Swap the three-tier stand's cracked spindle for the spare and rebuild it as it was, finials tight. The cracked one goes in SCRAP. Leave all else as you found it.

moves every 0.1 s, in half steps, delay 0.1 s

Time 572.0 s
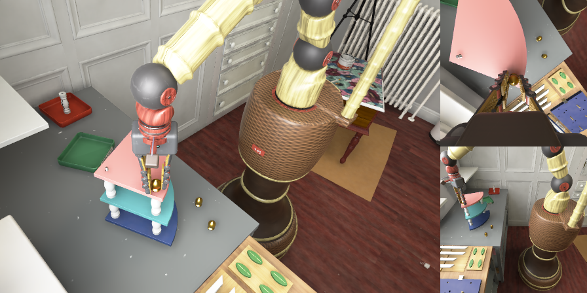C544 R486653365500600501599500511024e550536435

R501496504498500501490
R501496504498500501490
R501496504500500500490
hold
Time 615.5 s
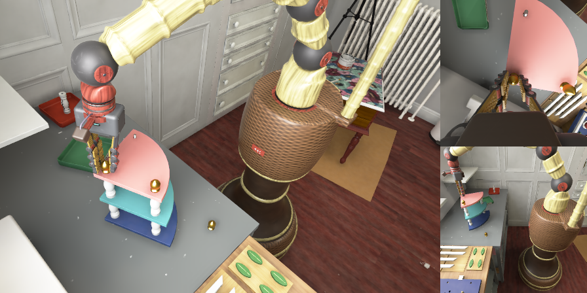C544 R453653376495600498599505487024e534545438

hold
hold
R500496502500500502500
hold
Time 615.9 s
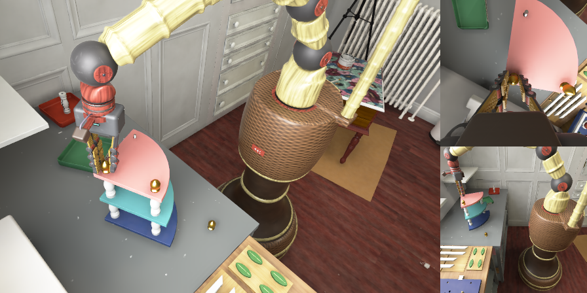C544 R453653376496600498599504487023e534545438

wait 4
R500500502
R501504504
R503508505500506502500
R503508505500520502500
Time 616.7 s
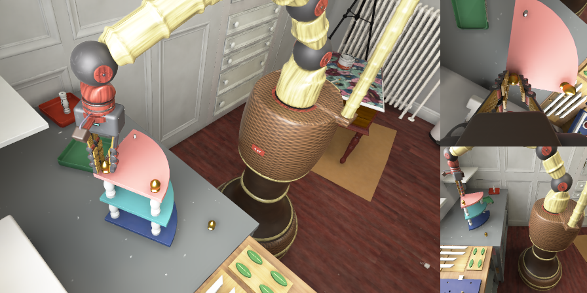C544 R453653376495600498599504487022e534545438

R503508505498532501500
R503508505498542500500
R503508505498540500500
R503508505500530500500
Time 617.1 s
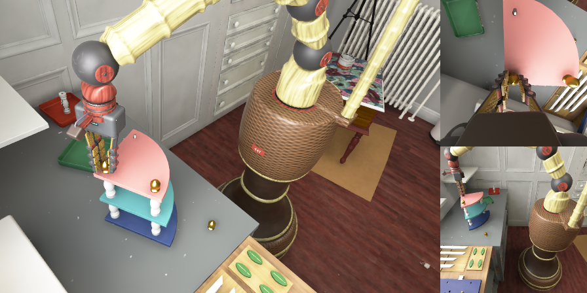C544 R453653376495600498595504468022e534545438

R503508505500518500500
hold
hold
R503508505500508500500
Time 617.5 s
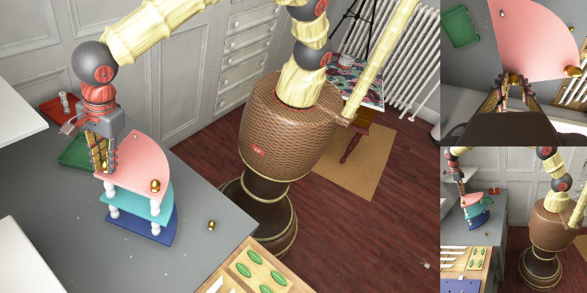C544 R453653376495600498589503455022e534545438

R503508505500514500500
R503508505500524500500
R503508505500528500500
R503508503500526502500
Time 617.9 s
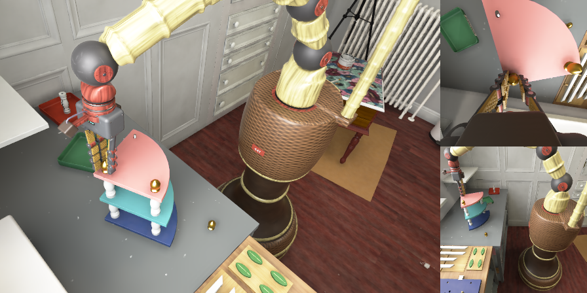C544 R453653376495600498586503450023e534545438

R503508505500518502500
hold
hold
R503504503
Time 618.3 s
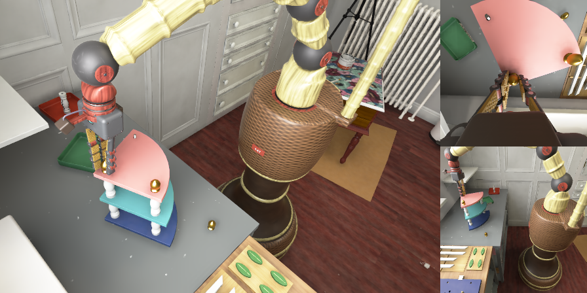C544 R453654376495600497578502438023e534545439

R501500502502502500500
R501498502
R501494502
hold
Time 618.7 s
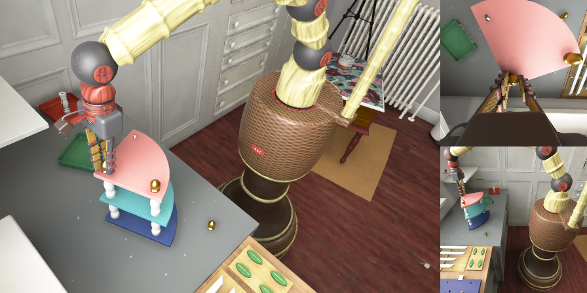C544 R453654376495600498578502437023e534545438

hold
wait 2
R499492504
hold
hold
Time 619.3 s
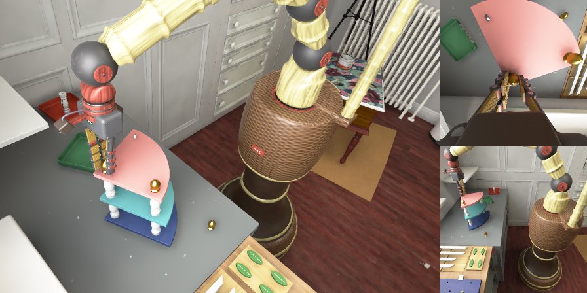C544 R453654376495600498578502437023e534545439

R501492502
hold
hold
R501492502500500502511
hold
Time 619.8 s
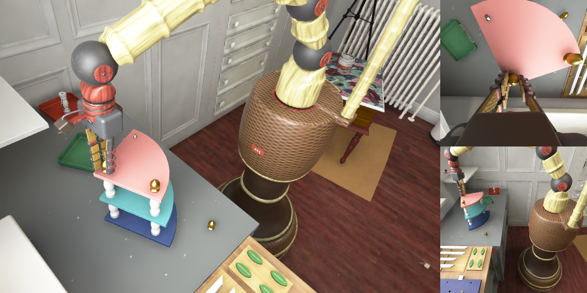C544 R453653376495600498577502437023e534545439

hold
R500492502502500500500
hold
R502502500
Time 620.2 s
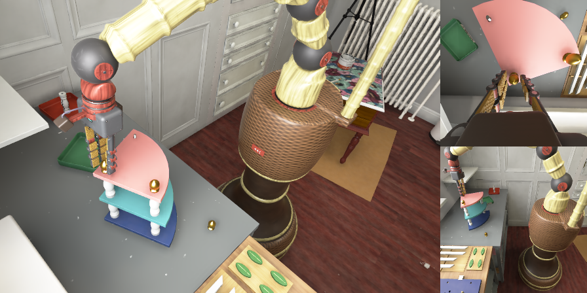C544 R453652376495600498577503437034e535544439

hold
hold
R503496503500492500500
R503496503500476500500
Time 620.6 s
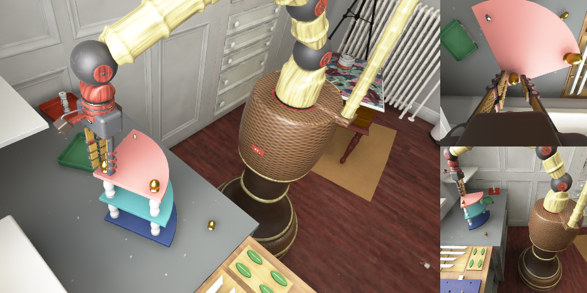C544 R453653376495600498578503437034e534545439

R501496502501448502500
R501498502503418503500
R502496500505396503500
R502496500508386502500
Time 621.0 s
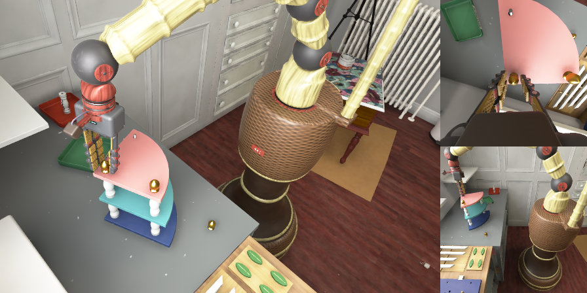C544 R453653376495600498596505474034e535544439

R501496502507382504500
R501498502505380503500
R503496503506380501500
R501496502506382501500
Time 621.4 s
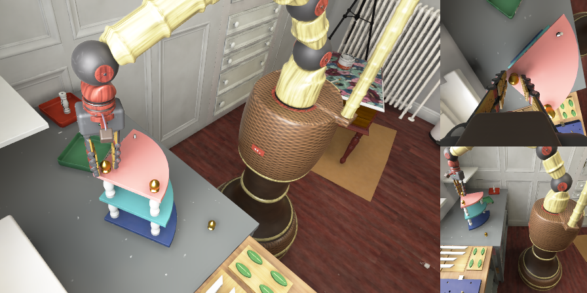C544 R453653376495600498585506553034e535544439

R501496502505382503500
R501498502505380503500
R501496502505386503500
R502496500505396503500
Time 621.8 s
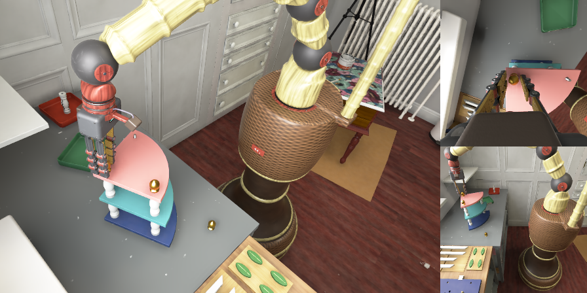C544 R453653376495600498519503598034e535544439

R502496500505416503500
R502496500504440501500
R501496502502466500500
hold
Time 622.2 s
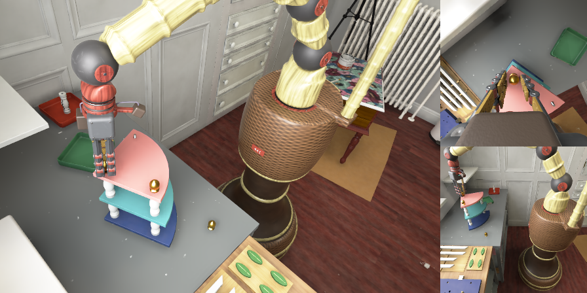C544 R453653376495600498470500595034e534544439

hold
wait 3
R502498500
R502500500
hold
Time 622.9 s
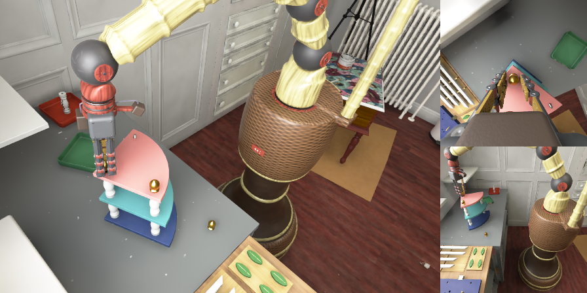C544 R453653376495600498465500594034e534544439

hold
hold
R503496503500500500466
hold
hold
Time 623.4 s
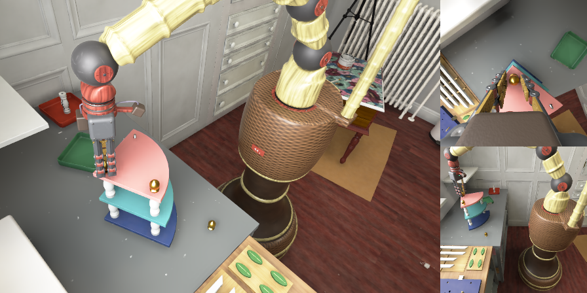C544 R453653376495600498465500594034e534545439

R501496502
hold
hold
hold
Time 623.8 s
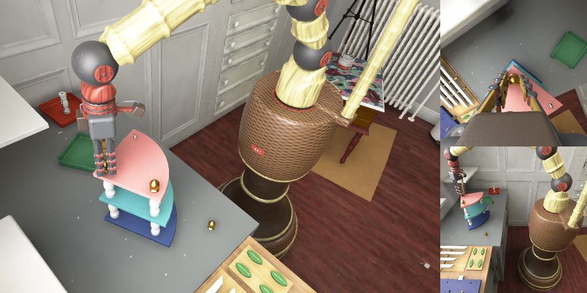C544 R453653376495600498465500594028e534545439

hold
hold
hold
hold
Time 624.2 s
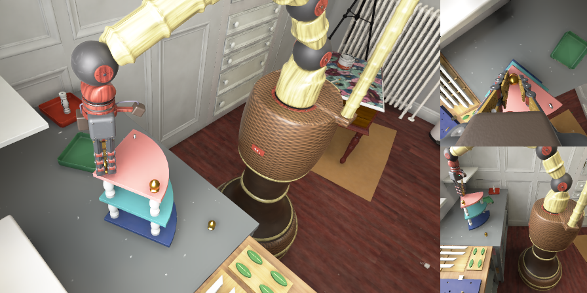C544 R453653376495600498465500594023e534545439

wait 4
R503502503
R505506503500504500500
R505508503498516500500
R505508503498530500500
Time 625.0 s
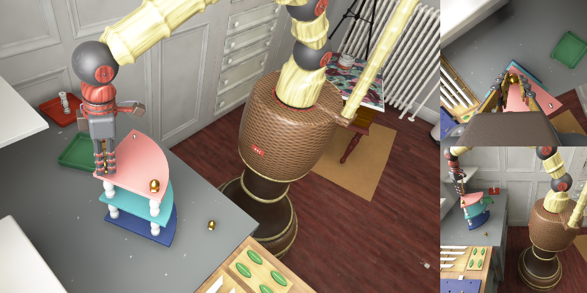C544 R453653376494600498466500594022e534545439

R505508503499532498500
R505508503499526498500
R503508503499516498500
hold
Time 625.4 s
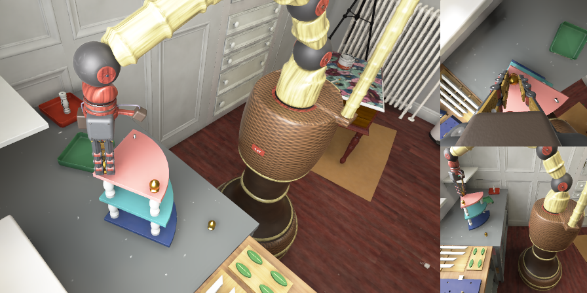C544 R453653376493600499482500598023e535545438

hold
R503504503499504498512
R503502503
R501498502
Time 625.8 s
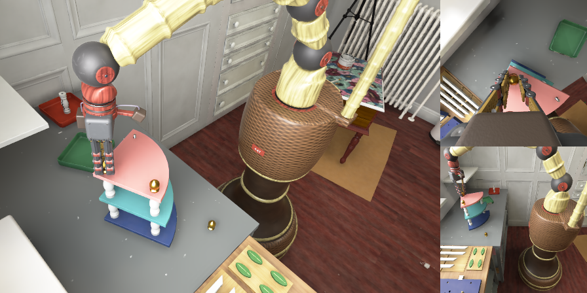C544 R453653376494600499484500599022e534545438

R501496502
hold
hold
hold
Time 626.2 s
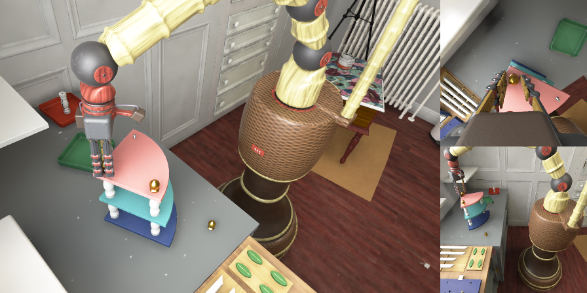C544 R453653376495600499485501599035e534545438

R502496500
R502496500
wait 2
R501486502500500500508
R501474502
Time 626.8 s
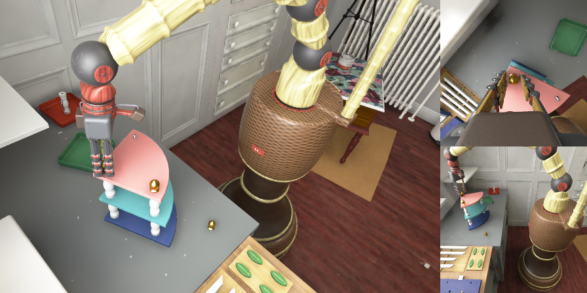C544 R453653376495600498485501599035e534545438

R501450502
R505436503
R512430501500496500500
R526442502500492500500
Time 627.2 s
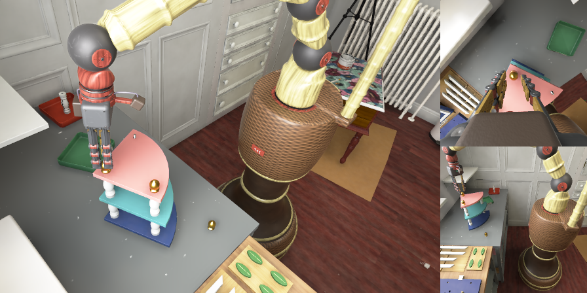C544 R453644376495600498485501599039e536542440

R549460501500486500500
R573474503500480498500
R596482502502472499500
R611484502502468499500
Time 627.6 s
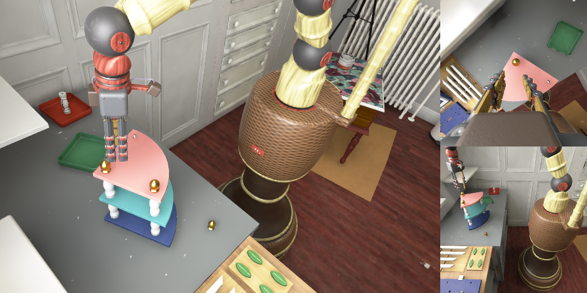C544 R464637376495600498474501597043e543535442

R615484501502466499500
R615490503503466497500
R604498502503466497500
R596512502503468497500
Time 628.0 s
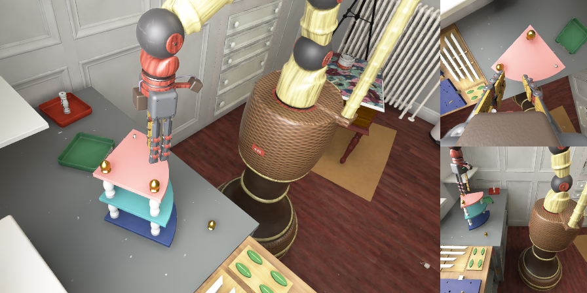C544 R486634376496600499452499588043e557526447

R586536502501470496500
R580562503501474496500
R569584504501478496500
R559594502501480496500
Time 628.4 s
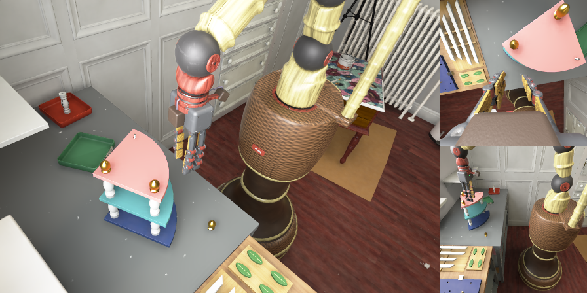C544 R504644376498600499436499576043e564523448

R550602504500482498500
R545604502500484498500
R542604504500484498500
R542602504500484498500
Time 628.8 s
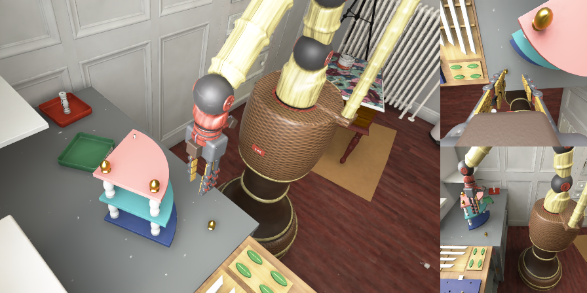C544 R514664376499600500427499568043e564527443

R544604504498486500500
R543602502498486500500
R540598503498486500500
R534588502498486500500
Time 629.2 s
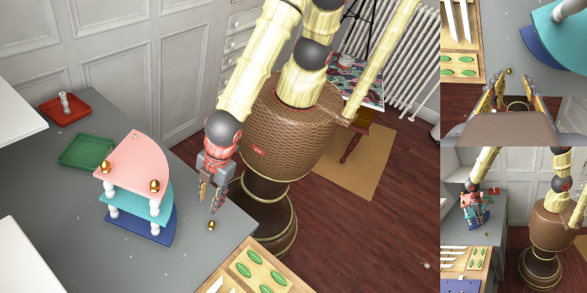C544 R522686376500600501420500560043e562536435

R528572503498488500500
R520556503500492500500
R512538503
R505522503
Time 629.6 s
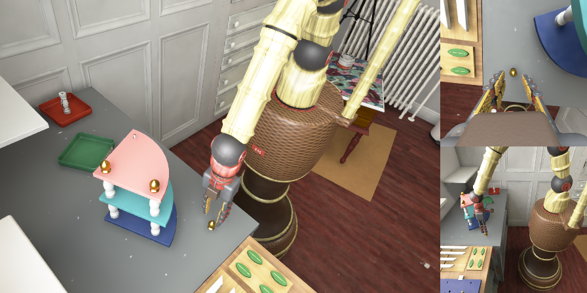C544 R527700376500600501416500554043e560544428

R500508502498500500500
hold
hold
hold
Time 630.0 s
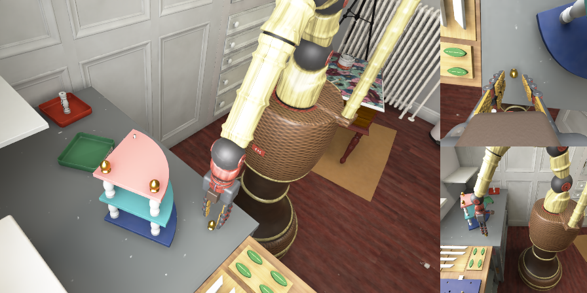C544 R528703376500600500416500554043e559546426

hold
hold
hold
R499496504
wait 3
R500504502
R499512504
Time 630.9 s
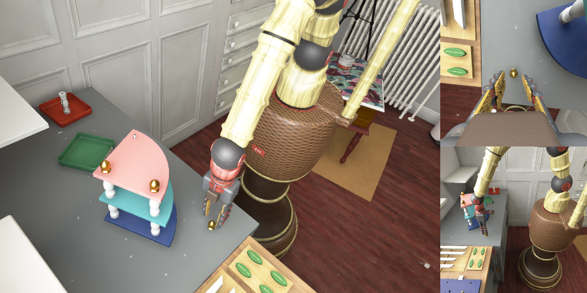C544 R528702376500600500416500554042e559546427

R499528504
R499538504
R499540504
R500530502
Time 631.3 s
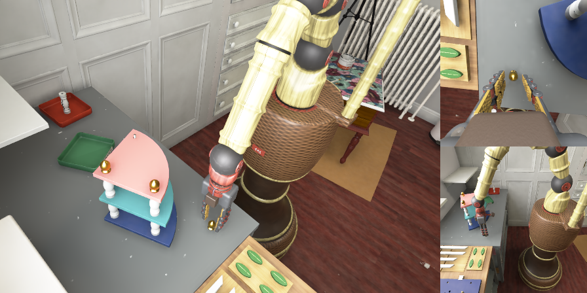C544 R527709377500600501416500554042e558549424

R500520502
R500512502
hold
hold
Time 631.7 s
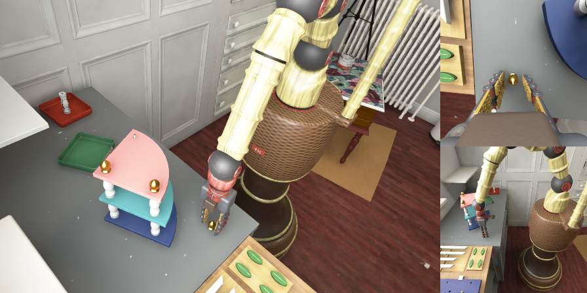C544 R527714377500600500416500554043e556553422

hold
R501498502500500500460
R501498502500500500460
R500498502500500500460
R500496502
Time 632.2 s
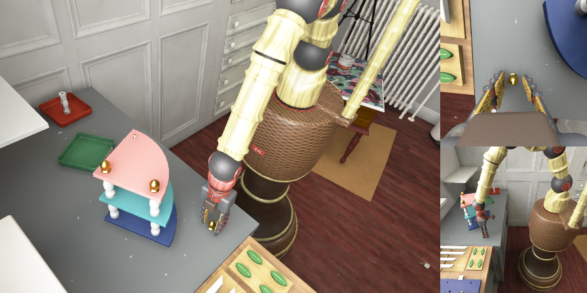C544 R527714377500600500416500554042e556553422

R500496502500500500461
hold
hold
hold
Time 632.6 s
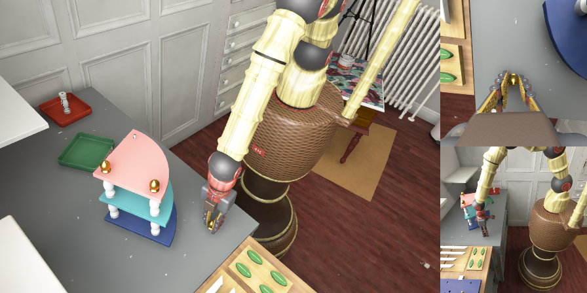C544 R527714376500600501416500554023e556554422

hold
hold
hold
hold
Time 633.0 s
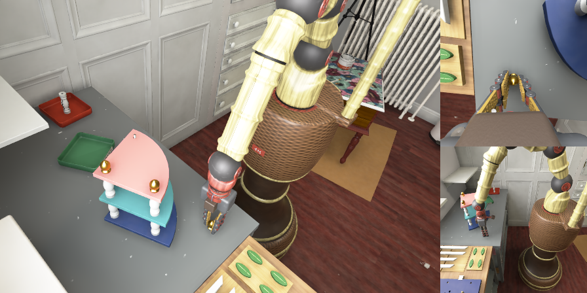C544 R527714376500600501416500554022e556554422

R499486504
R499472504
R495450505498496500500
R490430508500488500500
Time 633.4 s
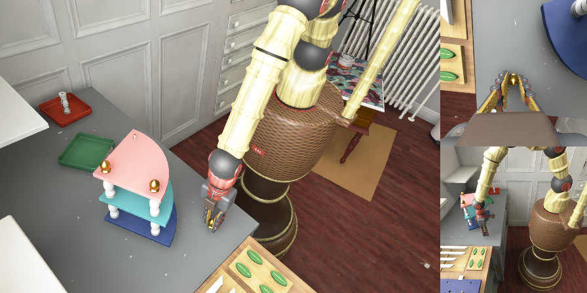C544 R527711377500600500416500554022e557552423

R478408513500476500500
R469398519500464500500
R462392522500458500500
R459390523500456500500
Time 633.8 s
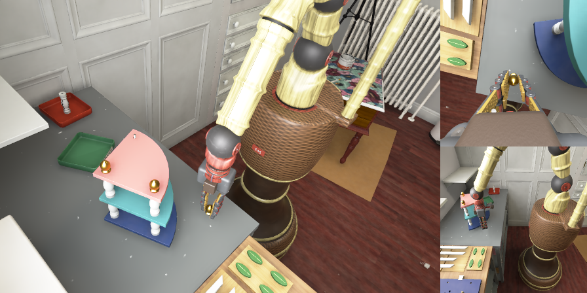C544 R523693379500600499407500537022e559541431

R458390523502456500500
R459392523502456500500
R459392523502454500500
R458390523500454500500
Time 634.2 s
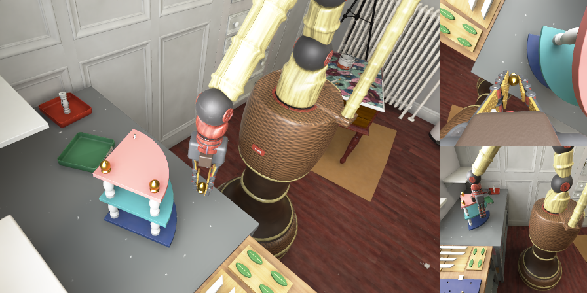C544 R514672383500600499400500508022e562531442

R455392526500450500500
R450398529502444500500
R441410533502434500500
R430424537502424500500
